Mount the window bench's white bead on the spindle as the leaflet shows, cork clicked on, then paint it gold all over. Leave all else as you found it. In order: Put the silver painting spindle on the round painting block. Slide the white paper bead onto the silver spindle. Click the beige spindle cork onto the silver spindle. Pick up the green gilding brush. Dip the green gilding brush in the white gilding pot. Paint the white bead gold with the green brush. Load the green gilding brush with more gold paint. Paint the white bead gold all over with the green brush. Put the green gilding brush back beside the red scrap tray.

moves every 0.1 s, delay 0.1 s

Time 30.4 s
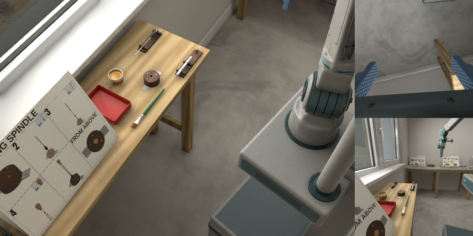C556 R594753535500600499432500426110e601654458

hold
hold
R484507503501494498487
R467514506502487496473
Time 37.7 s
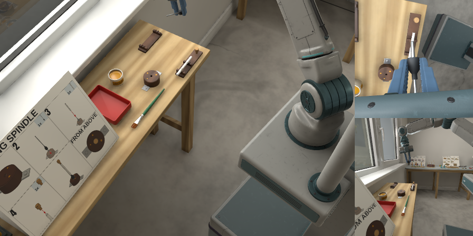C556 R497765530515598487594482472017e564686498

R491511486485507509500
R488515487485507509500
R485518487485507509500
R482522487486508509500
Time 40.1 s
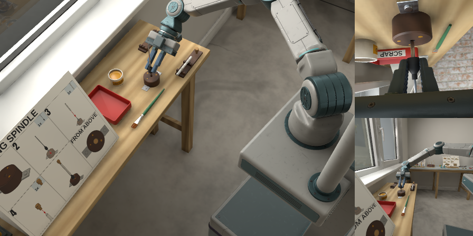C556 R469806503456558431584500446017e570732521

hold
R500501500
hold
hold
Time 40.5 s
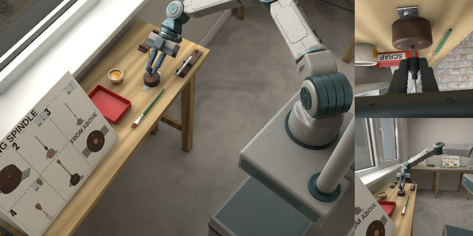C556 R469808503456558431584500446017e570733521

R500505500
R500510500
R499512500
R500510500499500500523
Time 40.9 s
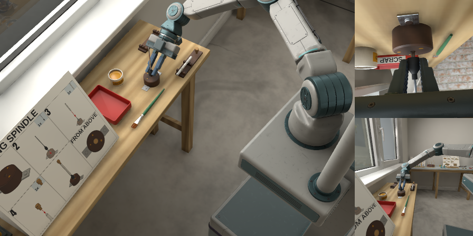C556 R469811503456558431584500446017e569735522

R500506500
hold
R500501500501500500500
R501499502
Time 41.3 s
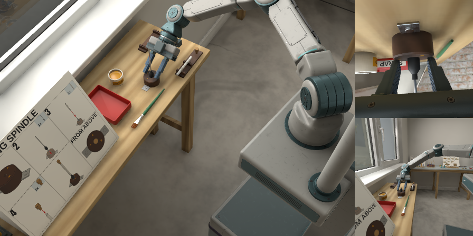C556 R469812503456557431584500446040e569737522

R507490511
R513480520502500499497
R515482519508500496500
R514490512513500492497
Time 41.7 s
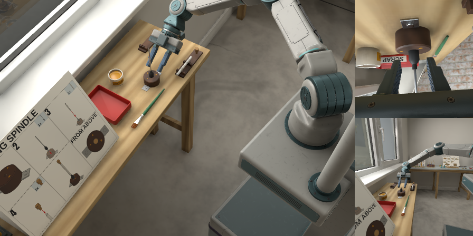C556 R474807510458562434584501446037e572730522

R514495507516500490500
R516497505517501490500
R517498503517501490500
R517498502517501491496
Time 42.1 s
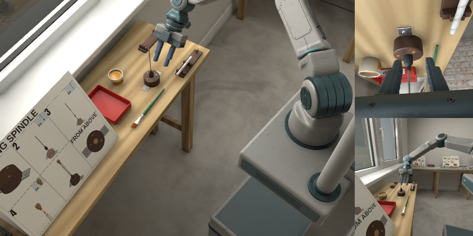C556 R481805512468581452584501446035e571712516

R517498501517501491500
R517499501517501491500
R516499500517500491500
R516499499517500491500
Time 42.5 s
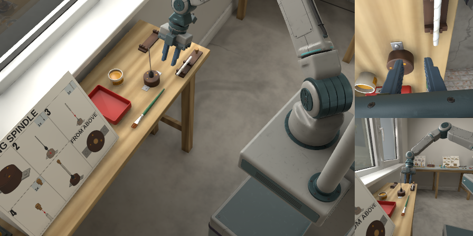C556 R488805513479594474584504445031e566695506

R515499499517501491500
R514500499517501491500
R514500499517501491500
R513500499517501491500
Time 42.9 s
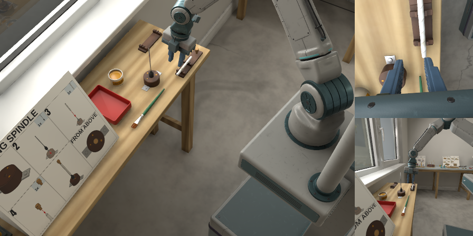C556 R494805512491600499584507446031e557683492

R511499499517501491500
R509500499517501492500
R508500499518502492500
R506500499518502492500
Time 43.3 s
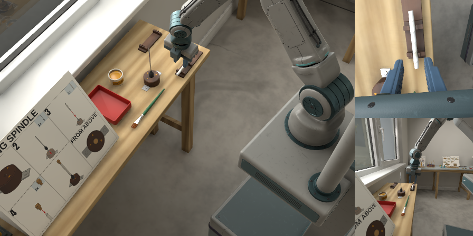C556 R499805512503597524584511446031e545678475

R504499499518501492500e471502463
R503499500518501492500
R501499501518502493500
R499500500517501493500
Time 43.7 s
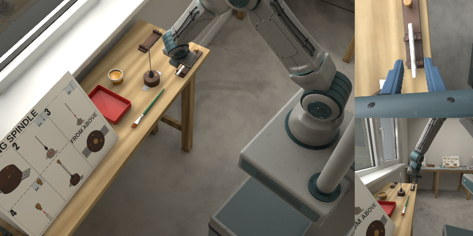C556 R500804512514586548584516448031e533679460

R499500500511500495500
hold
hold
hold
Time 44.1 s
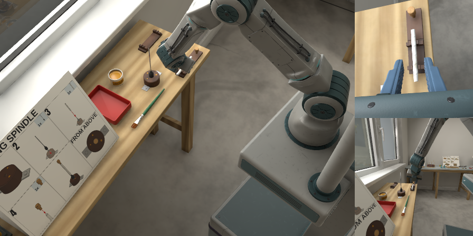C556 R500804512517581556585517449031e529682455

R502512508500501500497
R504523516
R505526518500501500500
R505522515
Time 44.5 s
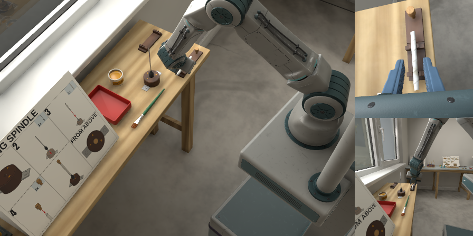C556 R501812517518581556584517448028e525688458

R504517512
R503512509
R502506504
hold
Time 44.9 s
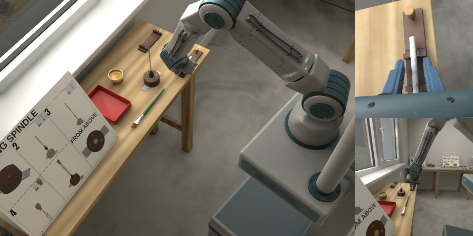C556 R502817521518581556584517448028e523692460

hold
R500500500500500500479
hold
hold
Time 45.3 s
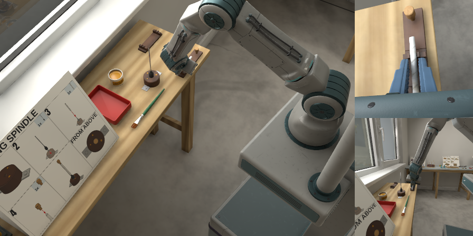C556 R502817521518581556584517448009e523692460

hold
R500498499
R499491497
R498483494
R498478492
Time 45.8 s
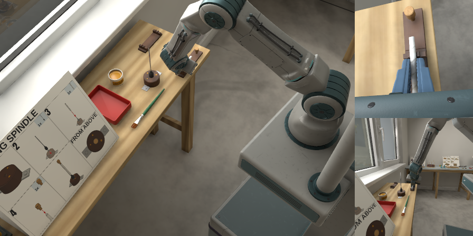C556 R502814520518581556584517448009e524689459

R498479492
R498487495
R499495498
hold
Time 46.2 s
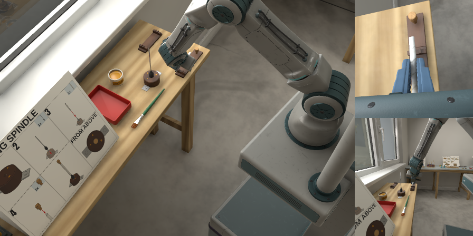C556 R501807518518581556584517448009e527685458

hold
R500482499494498503500
R499464497488497505500
R500455495484497507500
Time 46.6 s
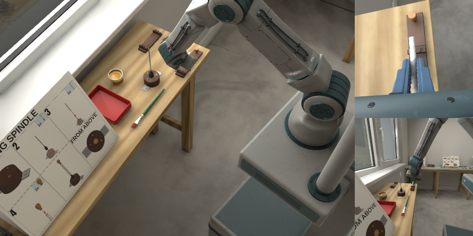C556 R500803517515584552584516449009e536678461

R498458493483497508500
R496462493482497508500
R495465493482498508500
R493469493481498508500
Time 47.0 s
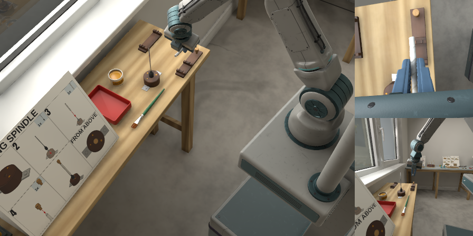C556 R500786514504595530585513448009e555667468

R491472492481498508500
R489475492481499509500
R487478492481499509500
R486480493481499508500
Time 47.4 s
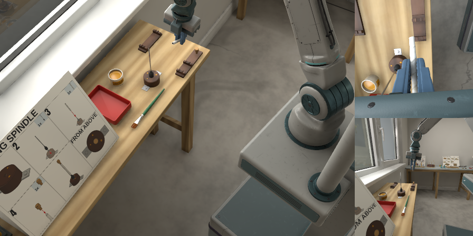C556 R496774511491600504584510447009e566666476

R484483494481499508500
R482485494482499509500
R482488494482499509500
R481490494481499509500
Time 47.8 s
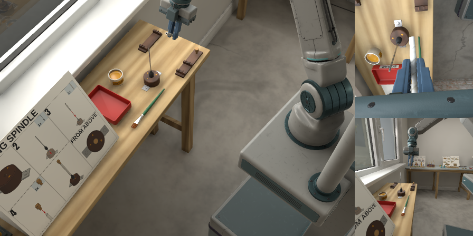C556 R488767508479595477584506446009e570672486

R480491495481500509500
R479493496482500509500
R478496496483500509500
R478499496482499509500
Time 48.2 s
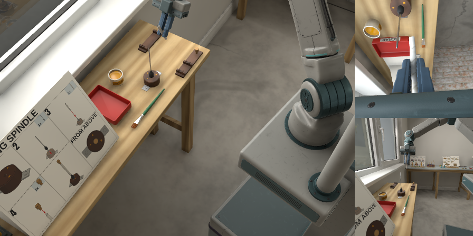C556 R480763506468582453584502446009e570682497

R479501496482499509500
R482506497483500510500
R485510497485500510500
R491508499491500506500
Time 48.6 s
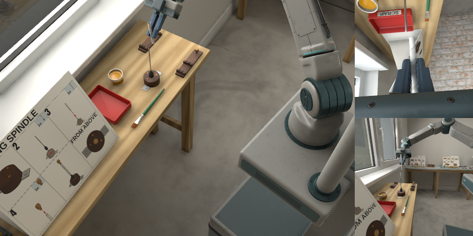C556 R471765504458563434584500446009e569697508

hold
hold
hold
R501503500
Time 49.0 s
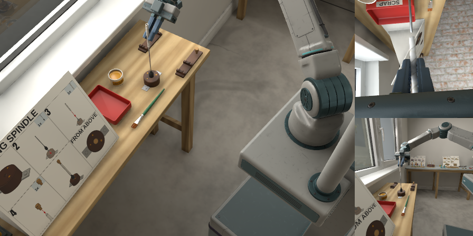C556 R470766504456558431584500446009e568699509

R501506499
R501506499
R500505500
R500505500
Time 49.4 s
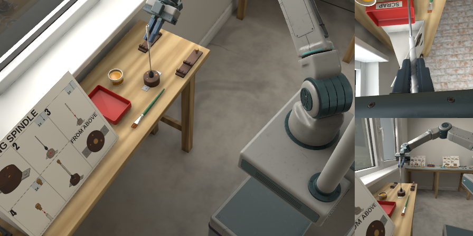C556 R470768504456558431584500446009e569699510

R500506500
hold
hold
R500500500
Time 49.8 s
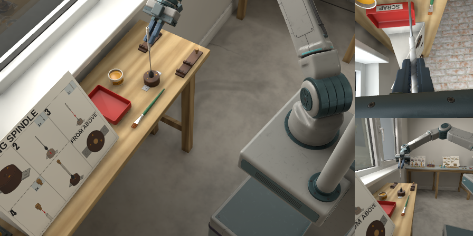C556 R470770504456558431584500446009e568700510

hold
R500502500
R500511500
R500521500
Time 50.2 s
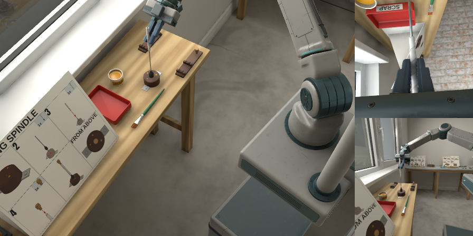C556 R470771504456558431584500446009e568701510

R500526500
R500527500
R500527500
R500527500
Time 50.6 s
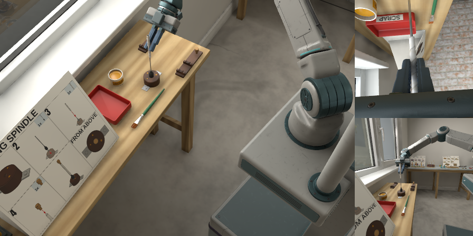C556 R470782504456558431584500446009e566708513

R500527500
R501526500
R500520501
R500515501
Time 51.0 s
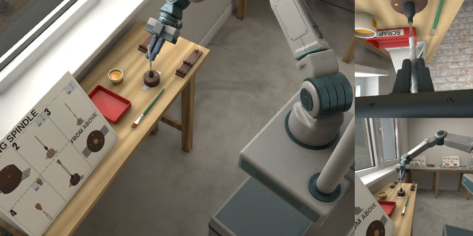C556 R470793504456558431584500447009e565714515

R500509500
R500506500
R500504500
R500504500
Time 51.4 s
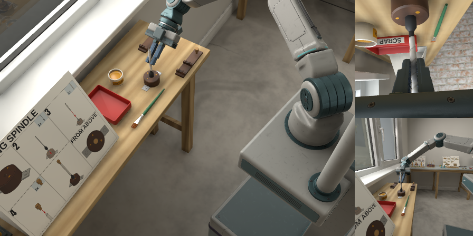C556 R470797504456558431584500446009e564716516

hold
hold
R500504500500500500524
hold
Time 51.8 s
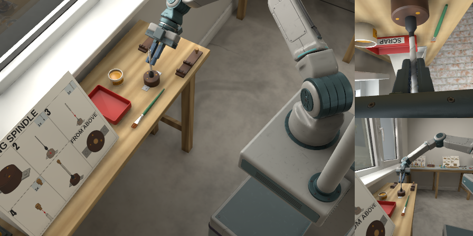C556 R470797504456557431584500446016e565717516

hold
hold
R504494506
R511486517502500499500
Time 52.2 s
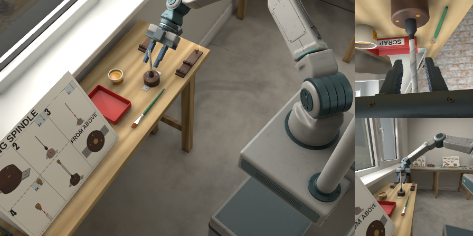C556 R470797504456557431584500446033e565717516

R517485523506499497504
R518492521511498494500
R517500517514498492507
R519505515516499491500
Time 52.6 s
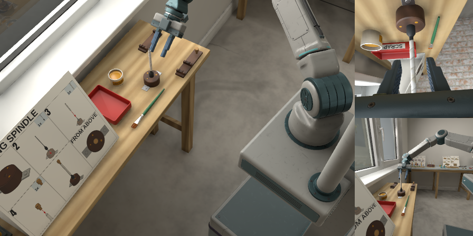C556 R478793513462570439586501448040e567708513

R522508515516499491500
R523509516516499491500
R524510517516499491500
R525509517516498490500
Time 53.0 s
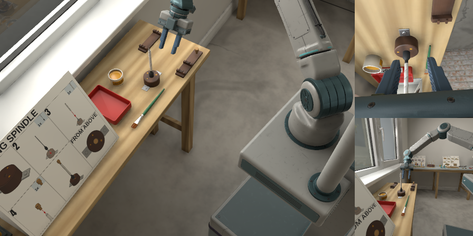C556 R487797520473586457586502450040e566698508

R528509519516498490500
R529510520516498491500
R531509521516499491500
R532508522516499490500
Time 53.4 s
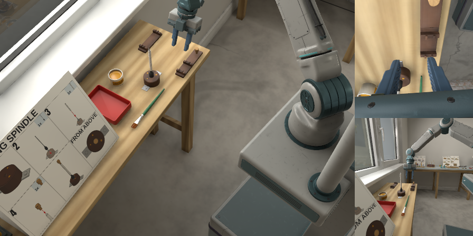C556 R500801529487597478588501452040e564690502

R531506523516499490500
R531505523515498491500
R524503518511499493500
R511501509506500497500
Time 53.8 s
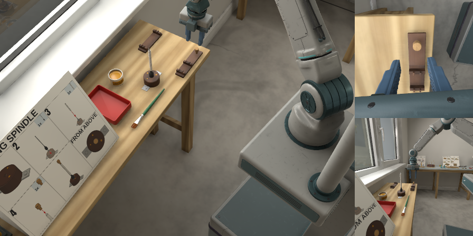C556 R512803538499600498589500454040e562685496

R502501502502500499500
hold
hold
hold
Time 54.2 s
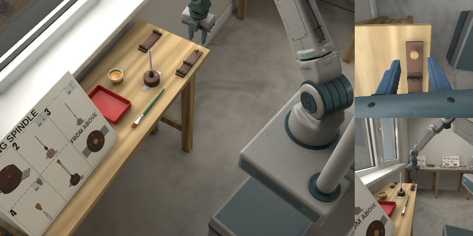C556 R513804538500600500589500454040e561685496

R499512499500500500494
R498524497
R498527498
R500523499
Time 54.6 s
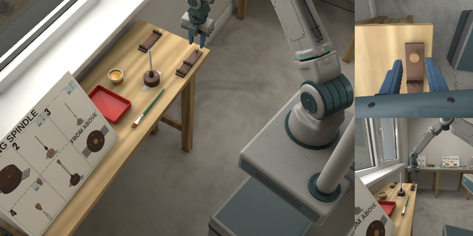C556 R512811538500600500589500454034e559689498

R501518500
R500513500
R499506500
hold
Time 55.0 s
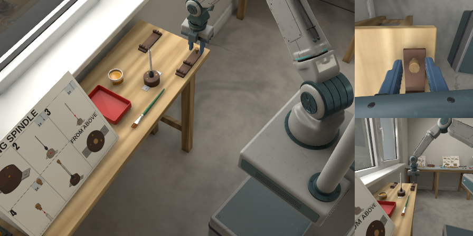C556 R512817538500600500589500454034e557692500

hold
R500500500500500500466
hold
hold
hold
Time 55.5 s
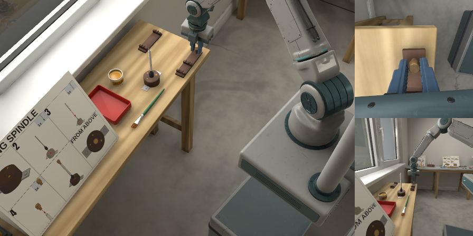C556 R512817538500600500589500454015e557692500

R500499500
R500493500
R500486500
R501481500
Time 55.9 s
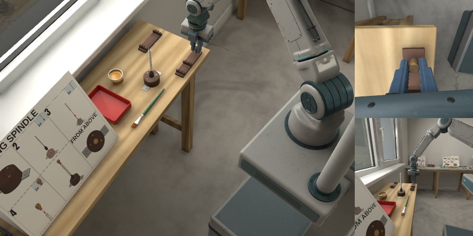C556 R512814538500600500589500454015e558691499

R500481500
R500489500
hold
R501500500
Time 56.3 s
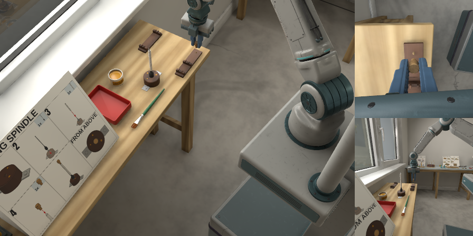C556 R512809538500600500589500454015e559688498

hold
R499497499500501500500
R492484493501506499500
R484469486502512499500
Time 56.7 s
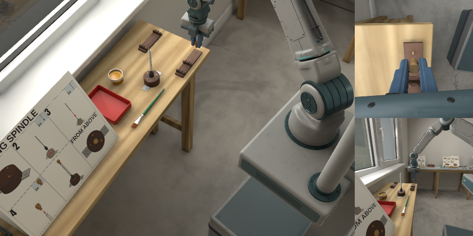C556 R511807537500600500587500451015e559686496

R475462478502516499500
R469462474501519499500
R466464472500519499500
R465465470500519499500
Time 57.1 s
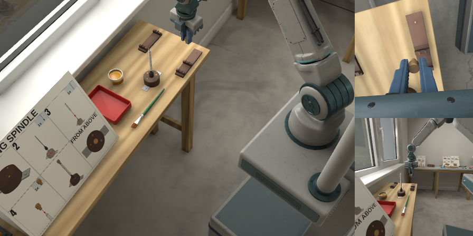C556 R499791526502600502571500430015e553678483

R464467470500519499500
R463468470499519499500
R461470470499519500500
R461473471499519500500
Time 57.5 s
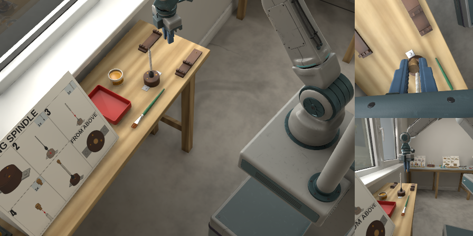C556 R483777514504600501548499412015e547675473

R463483473499516502500
R468493478499513503500
R481499487500508502500
hold
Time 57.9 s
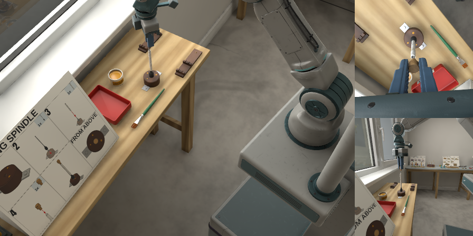C556 R470772504502600500530500405015e541677468

R500500500500500501500
hold
hold
R501506502
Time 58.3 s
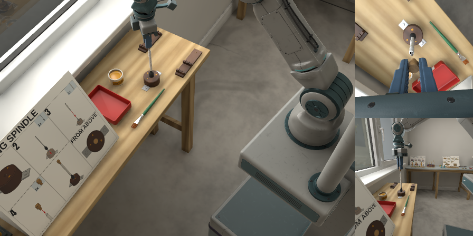C556 R470772504501600500530500405015e541677468

R502510504
R502511504
R500508502
R500507500
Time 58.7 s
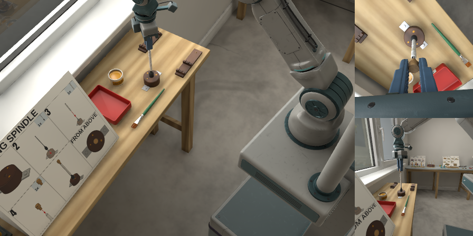C556 R470776506501600500530500405015e540678470

R500506500
R500506500
R500505500
R500506500
